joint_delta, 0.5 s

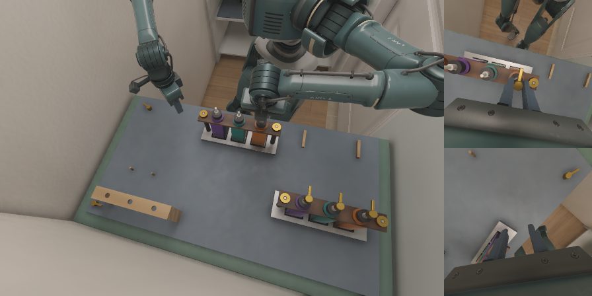R joints 108 9 -108 76 -68 80 68, 498 0 180, 0 0 -100, -9 -100 0, 42. L joints 131 62 -124 122 123 -85 88, 326 236 212, -22 -15 -97, -58 81 1, 18. Torso joints 426. Base. Camera 608 463 783, -19 -36 -91, -77 64 -9

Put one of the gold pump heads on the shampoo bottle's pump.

R498498499496500500498500 L457507518506472511506491 T501 B500500500
